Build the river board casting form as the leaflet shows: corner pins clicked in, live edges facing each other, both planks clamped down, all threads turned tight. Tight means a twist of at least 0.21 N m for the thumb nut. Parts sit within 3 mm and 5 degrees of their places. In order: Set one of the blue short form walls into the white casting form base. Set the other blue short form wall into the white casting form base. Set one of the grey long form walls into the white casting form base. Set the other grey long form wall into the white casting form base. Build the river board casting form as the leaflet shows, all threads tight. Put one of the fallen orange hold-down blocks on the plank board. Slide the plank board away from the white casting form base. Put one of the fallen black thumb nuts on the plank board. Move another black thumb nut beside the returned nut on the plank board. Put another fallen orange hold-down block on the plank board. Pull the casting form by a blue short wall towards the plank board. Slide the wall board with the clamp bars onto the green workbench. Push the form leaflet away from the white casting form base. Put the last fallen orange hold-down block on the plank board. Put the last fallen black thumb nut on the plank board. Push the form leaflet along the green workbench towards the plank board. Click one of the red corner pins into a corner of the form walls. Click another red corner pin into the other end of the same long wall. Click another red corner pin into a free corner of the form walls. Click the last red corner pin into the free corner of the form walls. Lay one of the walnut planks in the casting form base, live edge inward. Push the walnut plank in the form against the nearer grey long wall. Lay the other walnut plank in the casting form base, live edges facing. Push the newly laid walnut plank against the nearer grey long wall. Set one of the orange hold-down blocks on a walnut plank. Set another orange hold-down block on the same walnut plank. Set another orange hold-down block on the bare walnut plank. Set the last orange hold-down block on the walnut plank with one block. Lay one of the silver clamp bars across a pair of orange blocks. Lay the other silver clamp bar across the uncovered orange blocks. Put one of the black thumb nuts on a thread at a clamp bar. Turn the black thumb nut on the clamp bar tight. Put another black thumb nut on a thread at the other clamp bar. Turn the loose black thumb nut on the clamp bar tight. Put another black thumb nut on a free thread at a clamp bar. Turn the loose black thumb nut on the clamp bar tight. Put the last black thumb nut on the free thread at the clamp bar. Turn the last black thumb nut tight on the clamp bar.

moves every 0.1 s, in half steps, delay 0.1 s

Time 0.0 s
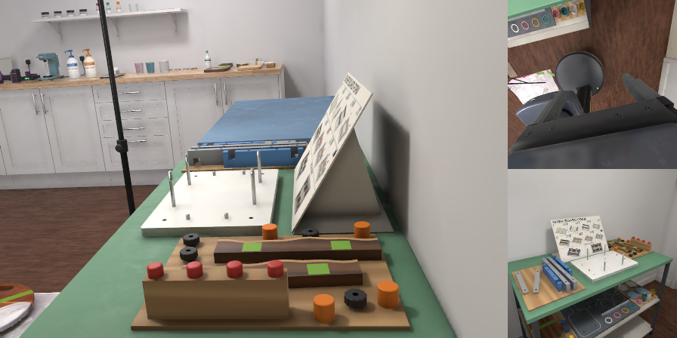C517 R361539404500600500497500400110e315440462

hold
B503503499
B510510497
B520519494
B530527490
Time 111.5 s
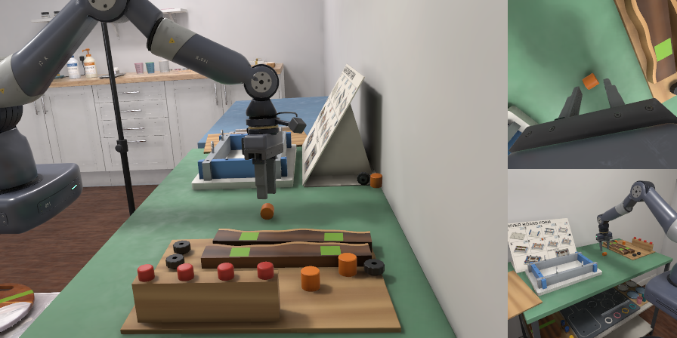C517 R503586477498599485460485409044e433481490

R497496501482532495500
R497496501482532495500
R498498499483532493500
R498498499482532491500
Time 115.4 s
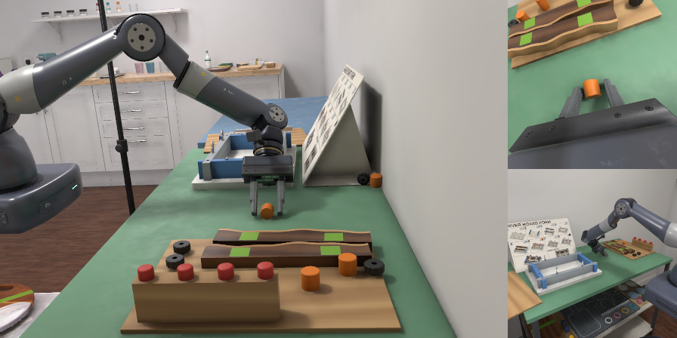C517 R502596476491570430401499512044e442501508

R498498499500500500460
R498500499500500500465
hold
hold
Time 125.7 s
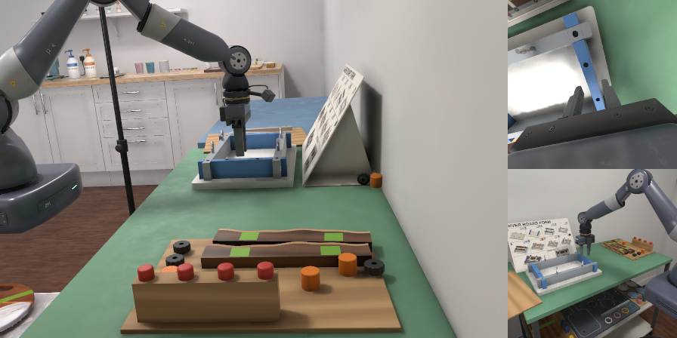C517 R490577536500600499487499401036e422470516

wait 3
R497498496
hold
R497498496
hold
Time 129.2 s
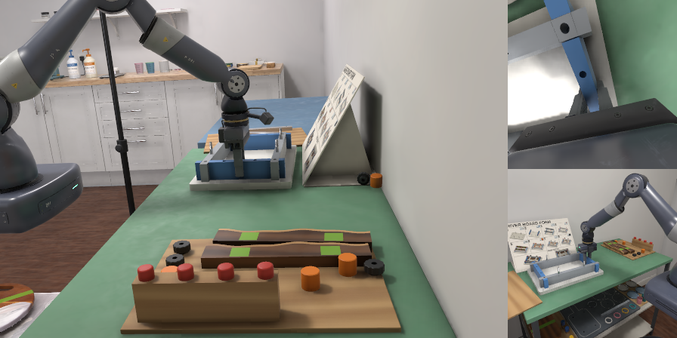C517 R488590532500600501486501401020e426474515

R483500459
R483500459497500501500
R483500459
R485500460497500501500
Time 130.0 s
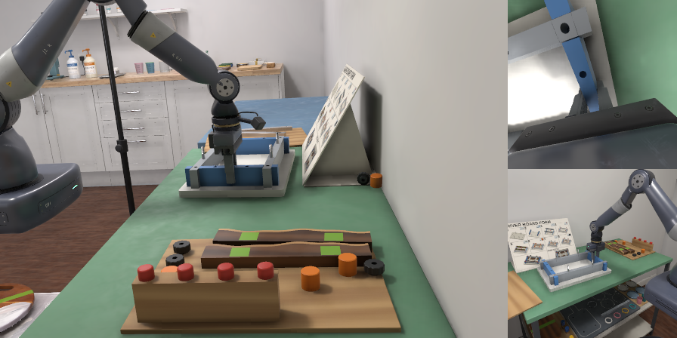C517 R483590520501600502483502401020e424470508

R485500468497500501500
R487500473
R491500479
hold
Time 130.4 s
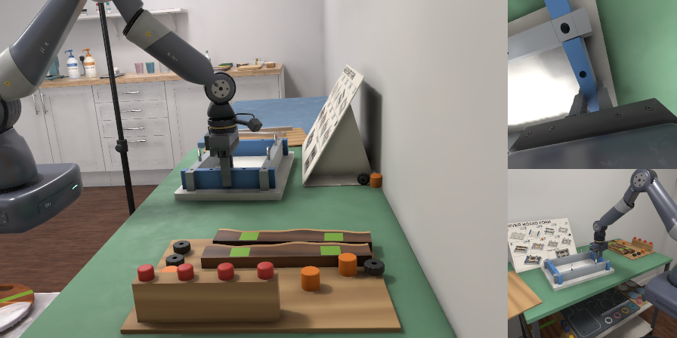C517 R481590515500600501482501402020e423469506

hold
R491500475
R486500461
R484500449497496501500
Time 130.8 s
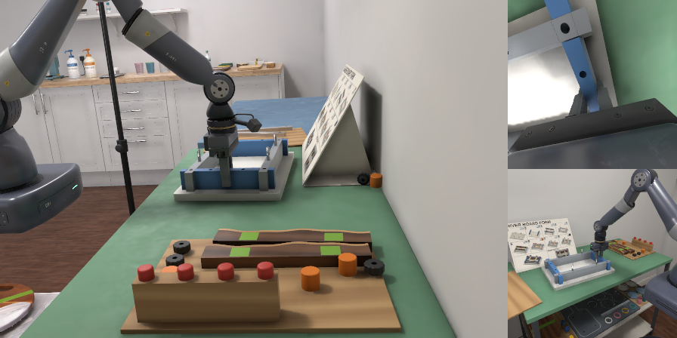C517 R480590514501600502482502402020e423468505

R485500447
R482500443
R482500443496494503500
R482500443
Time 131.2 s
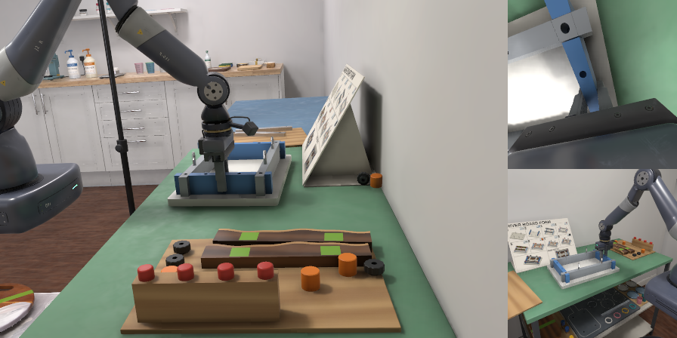C517 R478590505501600502483502402020e422467500

R484500444
R484500444497496501500
R482500443496494503500
R485500442
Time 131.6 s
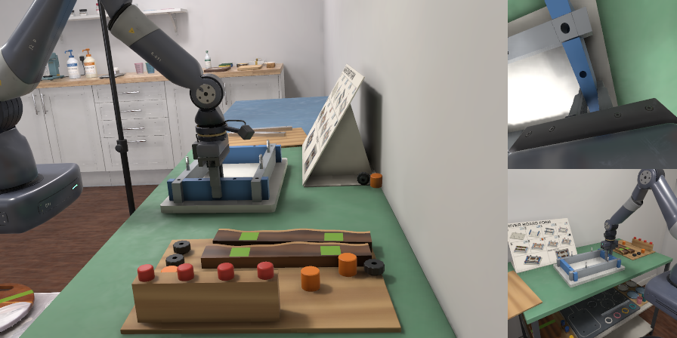C517 R475590495501600502485502401020e421466495

R485500442
R487500443497496501500
R488500442497496501500
R489500443
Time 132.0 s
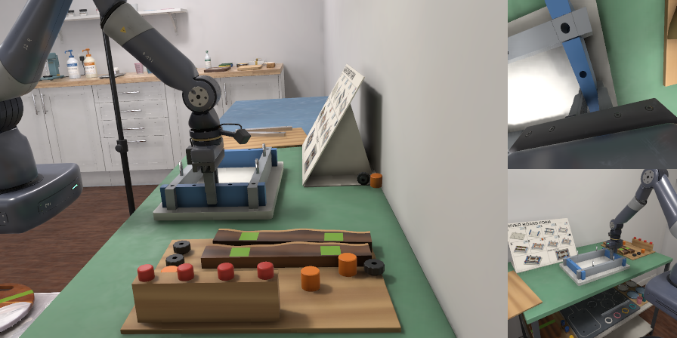C517 R473590486501600502487502401020e420465490

R490500441496496503500
R492500442
R491500443
R491500448497498501500
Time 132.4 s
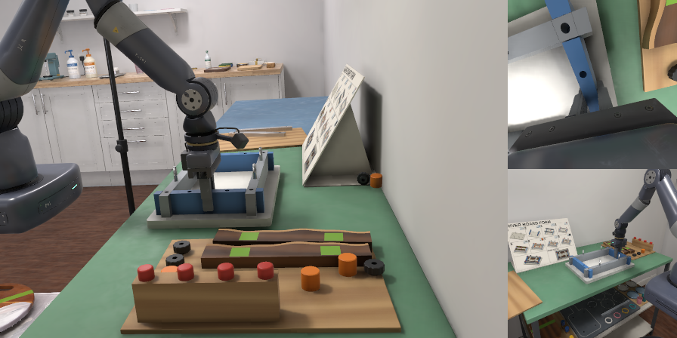C517 R472590477500600502489502401020e419465484

R492500455
hold
R497500489
R498500495
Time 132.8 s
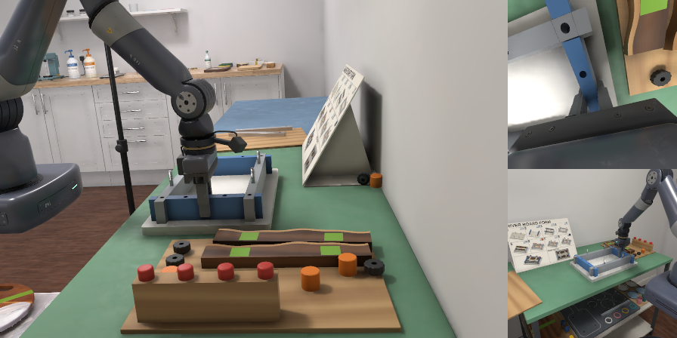C517 R471590469500600502489502401020e419465481

R497500496497502501500
hold
hold
R498500495499500502516
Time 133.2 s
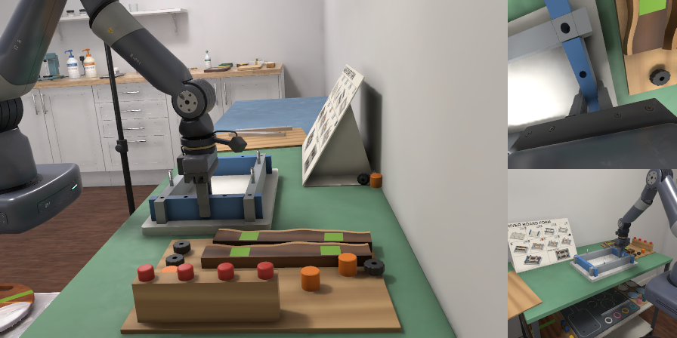C517 R471590469500600500489500401020e419465481

hold
R499500497500502500500
hold
R498496499
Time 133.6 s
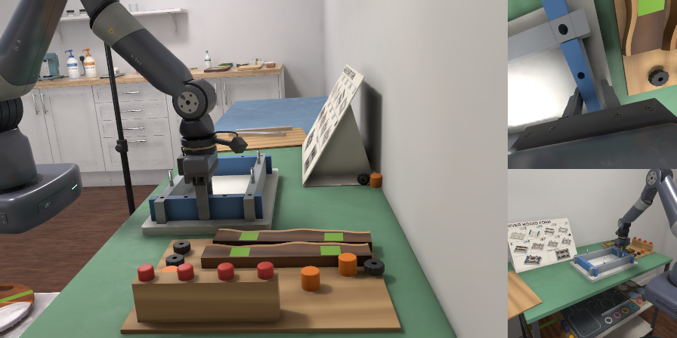C517 R471590468500600500489500401036e419466481

R498488499
R497476501
R497456501
R498444499
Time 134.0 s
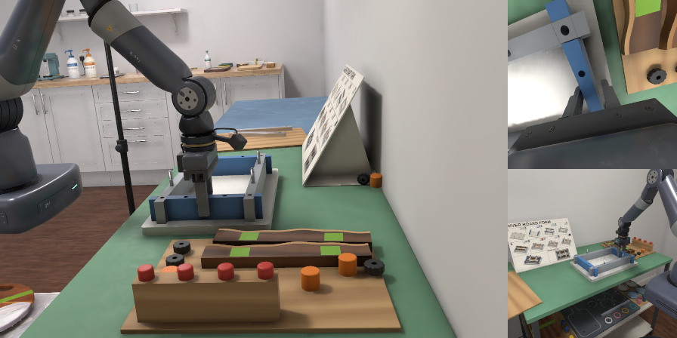C517 R471588469500600500488500401036e418464481

R498454499
R498470499
R498486499
R500492500
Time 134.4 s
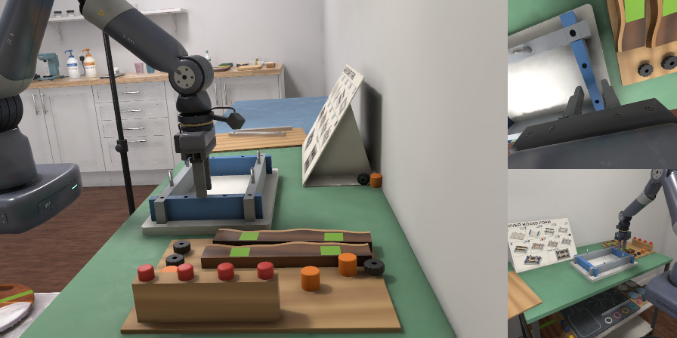C517 R471579469500600500489500401036e412460482

hold
hold
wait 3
R499500502
hold
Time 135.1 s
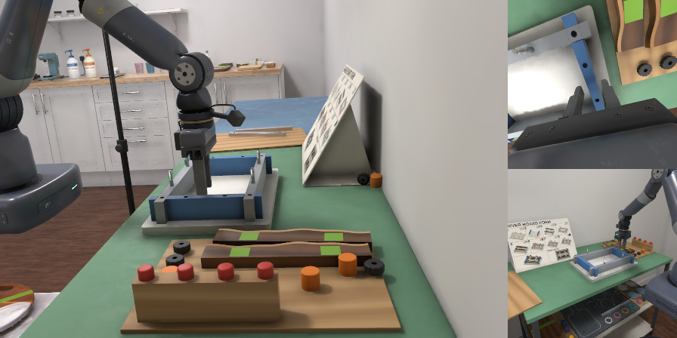C517 R472577469500600500489500401036e412459483

hold
hold
B500505501
B501516501
B501531501
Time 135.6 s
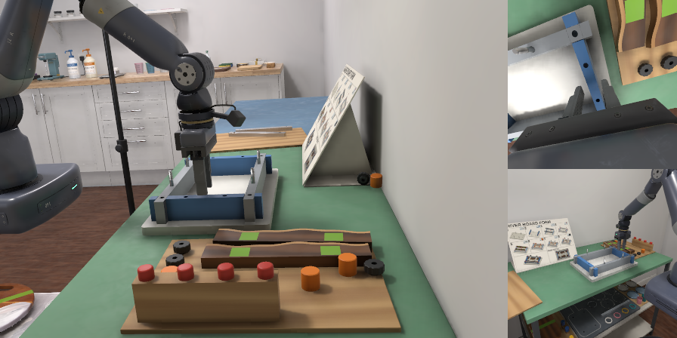C517 R472578469500600500489500401036e412460483

B501544501
B502552501
B502551501
B501545501
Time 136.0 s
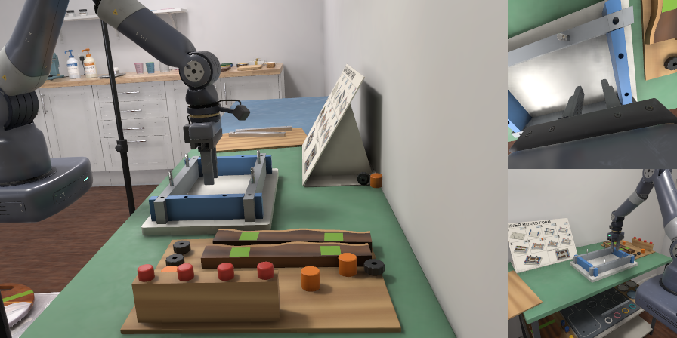C517 R474578484500600500489500401036e415460501

B501533500
B501518500
hold
hold
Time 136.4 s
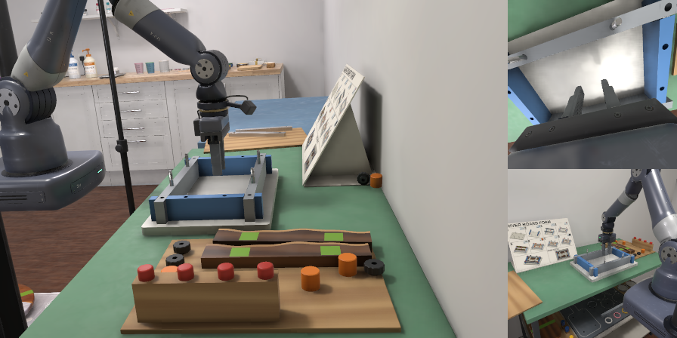C517 R477578502500600500489500401036e417459516

hold
hold
R497488505500500500540
R498474508500498500540
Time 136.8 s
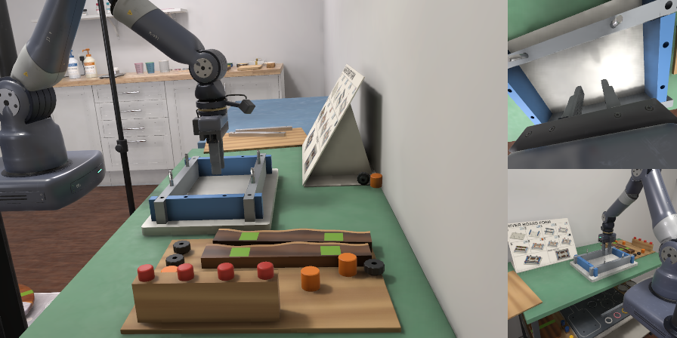C517 R477577502500600500489500401036e416459516

R500470525500492500540
R503472547500484500540
R504486570500474500540
R504498588500468500540
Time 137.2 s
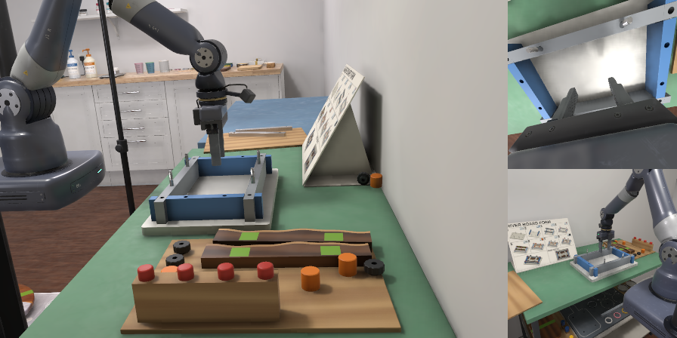C517 R477572507500600500496500400065e413456519

R506506598500464500536
R505510602500464500500
R505512602500464500500
R505510599500464500500
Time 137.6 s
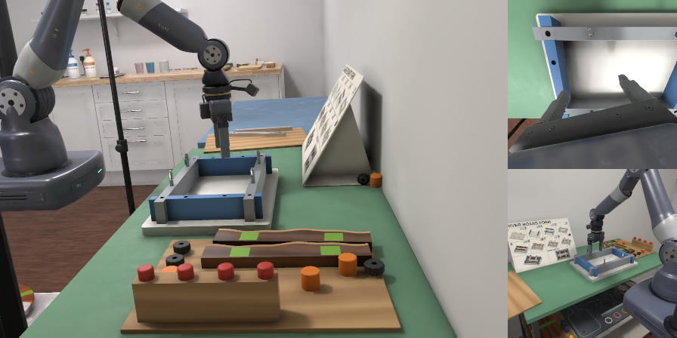C517 R478572527500600500521500402101e415457528

R505510599501464498500
R505510602501464498500
R505510602500464500500
R507510599500464500500
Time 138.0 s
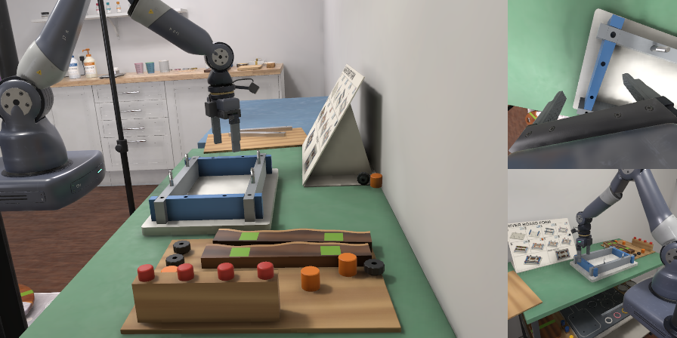C517 R480575549500600500547500412110e417459538

R506510598500464500500
R505510599500464500500
R506510600501464498500
R506510600502464501500
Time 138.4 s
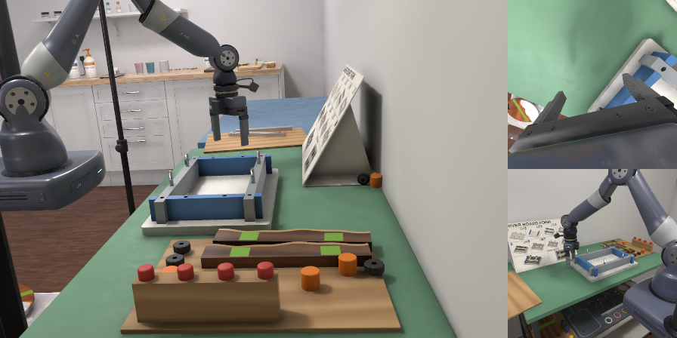C517 R482577570500600499570500428110e419464549

R505510599502464501500
R506510598500464500500
R505510599501464498500
R505510602501464498500
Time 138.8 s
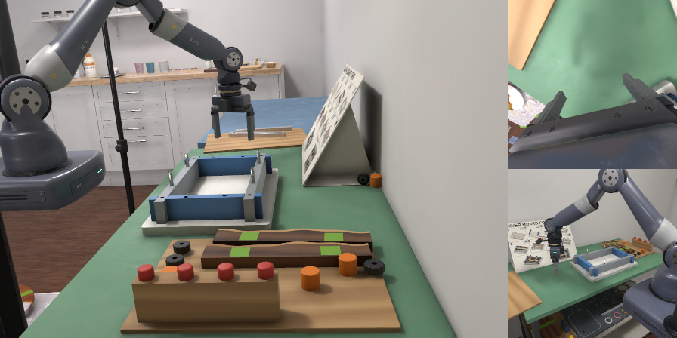C517 R483579592500600499587500450110e422470561

R506510600500464500500
R505512602500464500500
R506512598500464500500
R506514598500464500500
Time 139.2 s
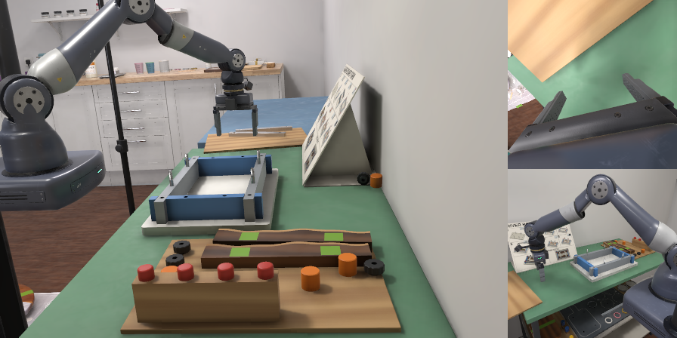C517 R485581614500600499597500476110e424481572

R504522583501470498500
R502530566501476498500
R501530541500486500500
R501526521500494500500
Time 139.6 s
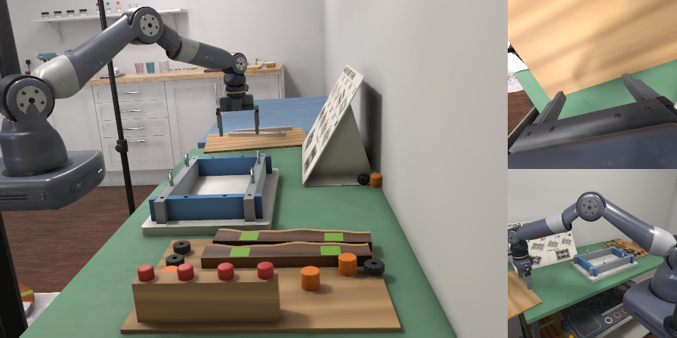C517 R486586632500600499600500499110e425494582

R501516507
hold
R499502502
hold
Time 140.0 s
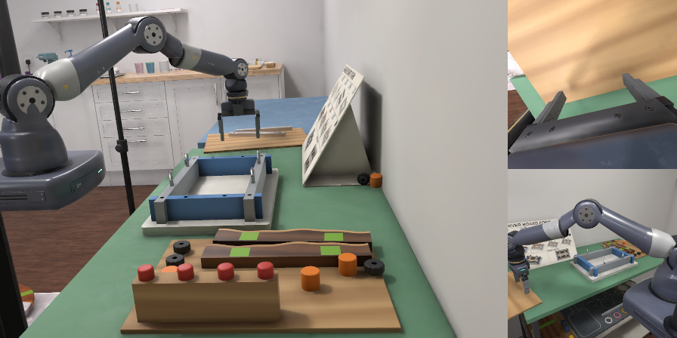C517 R486590635500600499600500502110e426499584

hold
hold
hold
R497502501
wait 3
R497512501
R496522500
R496528500
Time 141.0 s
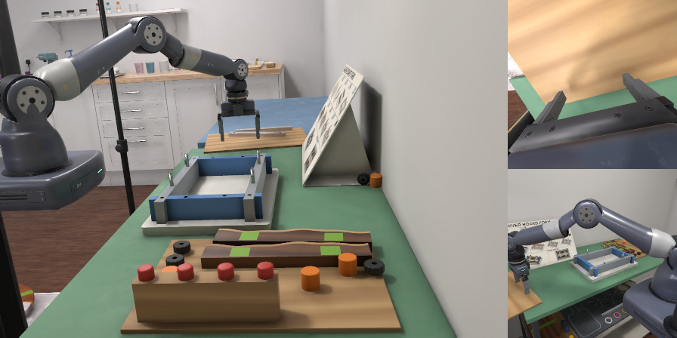C517 R486591634500600499600500502110e426499584

R497526501
R497520501
R496514503
R492508503
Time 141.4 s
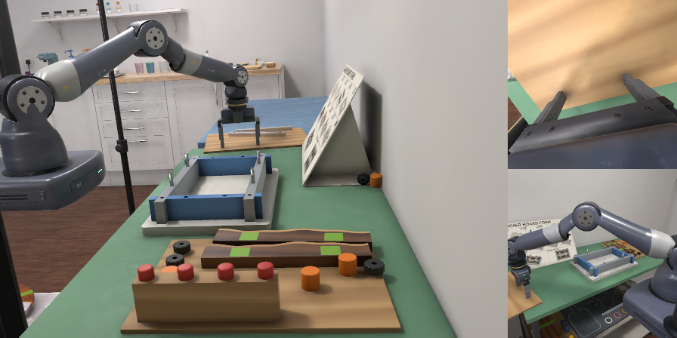C517 R486596634500600499600500502110e427502585

R485510503
R475510505500502500500
R471510503
R471510503500502500500
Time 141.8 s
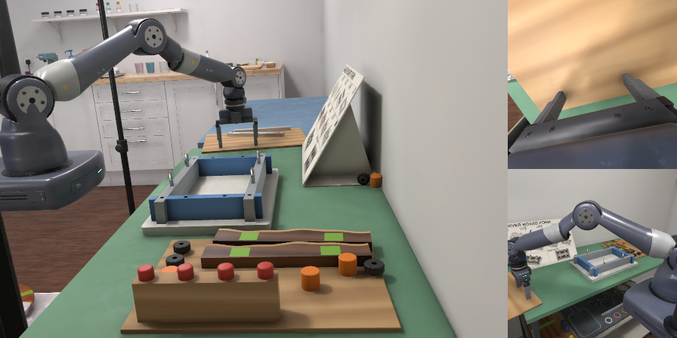C517 R484596635500600500600500501110e426500585

R473510504500502500500
R470510505500502500500
R470510505500502500500
R473510504
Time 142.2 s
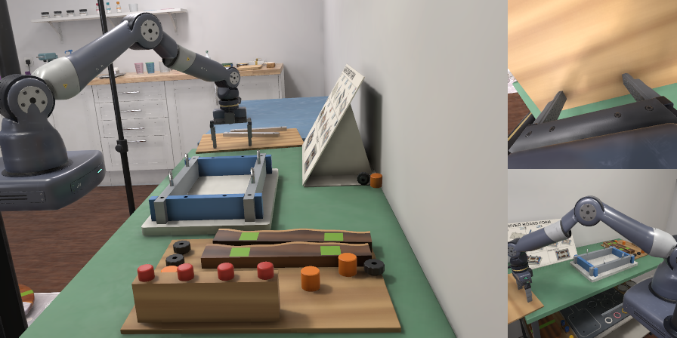C517 R479596635500600500600500500109e423496586

R476510503
R483510502
R487510502
hold
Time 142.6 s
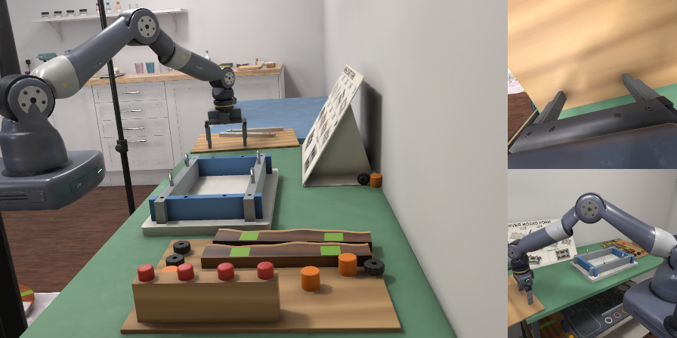C517 R475596635500600500600500499109e422493586

hold
hold
R492510489500502500500
R491510477
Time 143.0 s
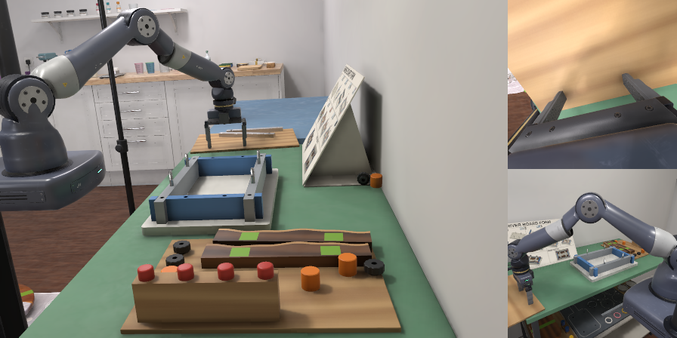C517 R475596635500600500600500499109e421493586

R492510467498504499500
R492510464
R493510462500504500500
R493510461
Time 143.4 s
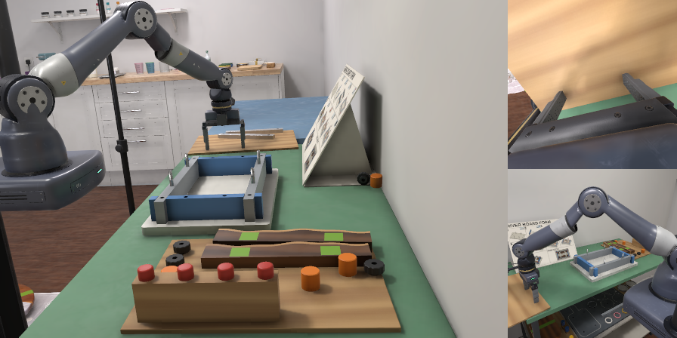C517 R473596628500600500600500497110e421489583

R493510461500504500500
R492510460
R493512458498504499500
R493512461
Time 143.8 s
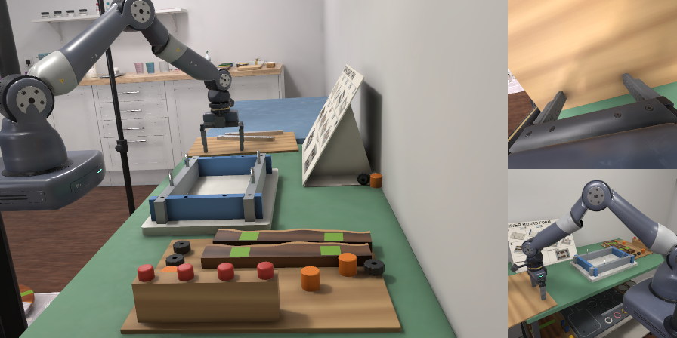C517 R472596620500600500600500494110e421484579

R493512461498502499500
R492512460498504499500
R492512460
R493512458500502500500
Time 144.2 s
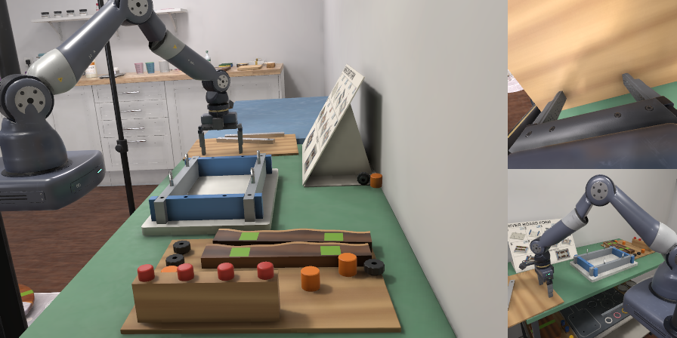C517 R471596612500600500600500492110e421480575

R494512454
R493512453498502499500
R491512452
R493512453
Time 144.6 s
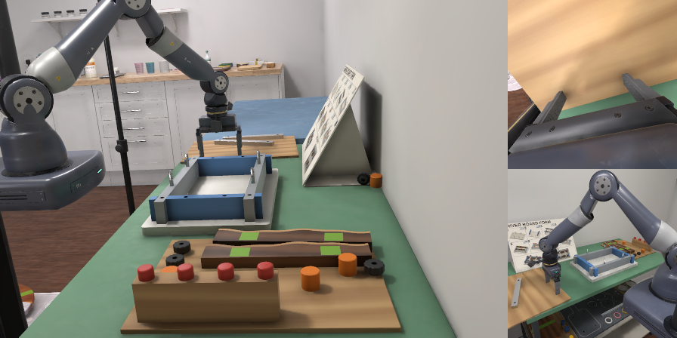C517 R471596602500600500600500491110e421476570

R494512456
R494512456500502500500
R493512458
R492512455498502499500
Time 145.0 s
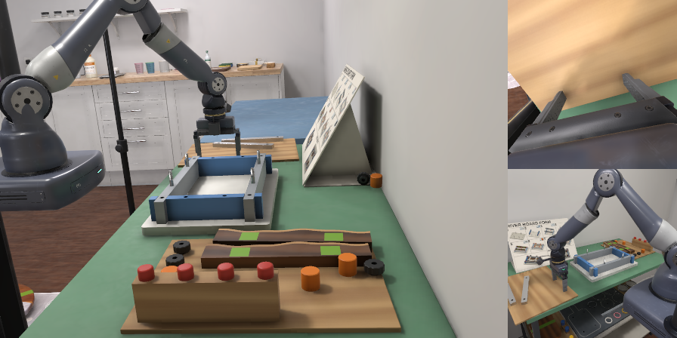C517 R470596593500600501600500491110e422473565

R493512453
R494512452498502499500
R492512455
R493512458500502500500
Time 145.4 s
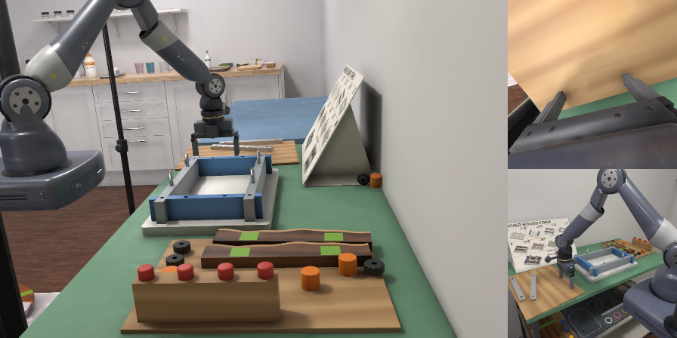C517 R469596583500600500599500490110e422470560

R495512466
R493512474
R495512484
R496512491
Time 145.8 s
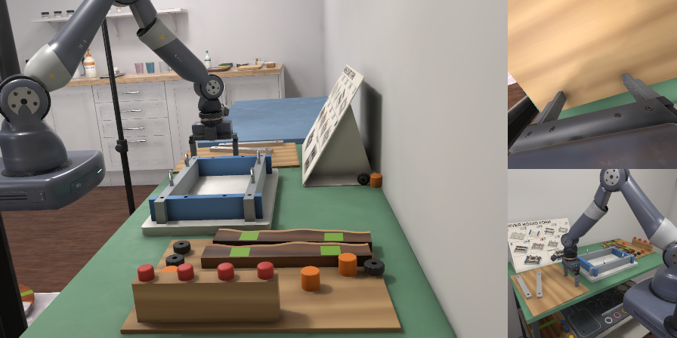C517 R469596577500600500599500490110e422469556

hold
R496512495
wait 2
R496498495498502499460
R496482495498502499460
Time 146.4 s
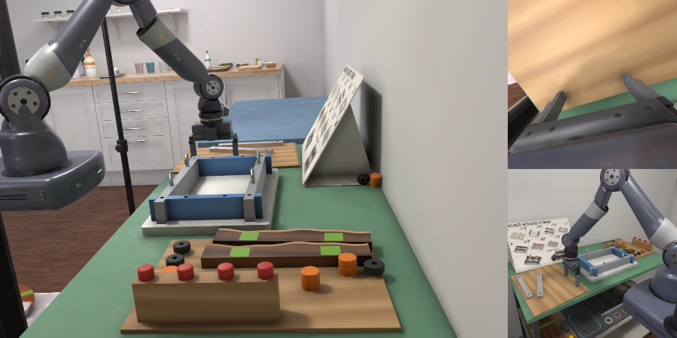C517 R468596576500600501599500490110e422468556

R503462495498504499460
R512448490499510497460
R527452478498520495460
R541460465498530490460
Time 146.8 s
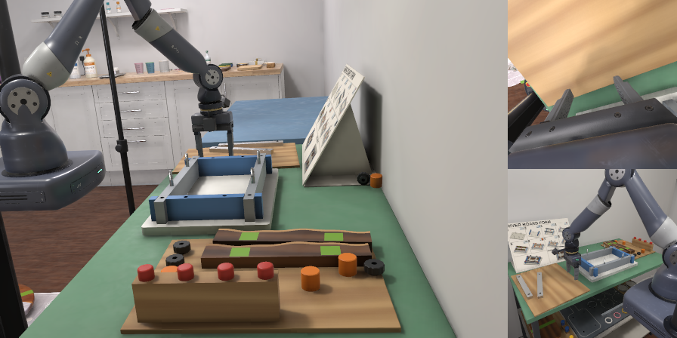C517 R470587574501600500599499484074e419464553

R547472457499534488460
R551478454499536488460
R550482456499536488460
R547482457501536489460
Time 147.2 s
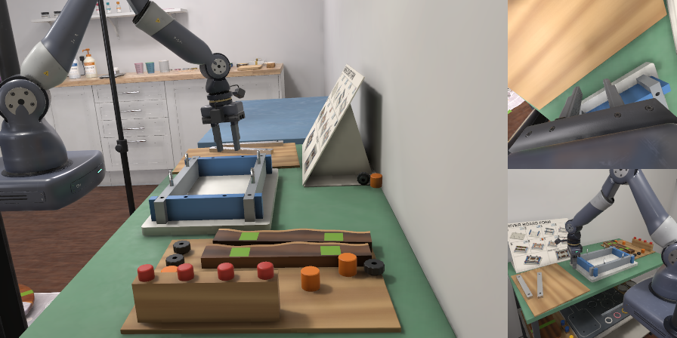C517 R481581564509600498591491459038e418462548

R550482456502534488466
R550482456502534488500
R550482456504536488500
R548482455504536488500
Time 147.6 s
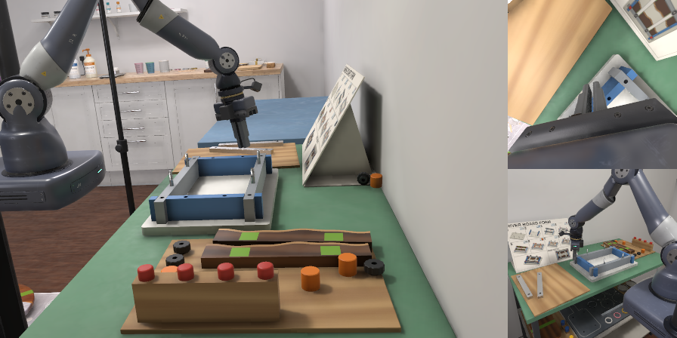C517 R491577555516599497577485438007e420462543

R551480454505536487500
R550480456505534487500
R547480457505534487500
R550480456506534488500
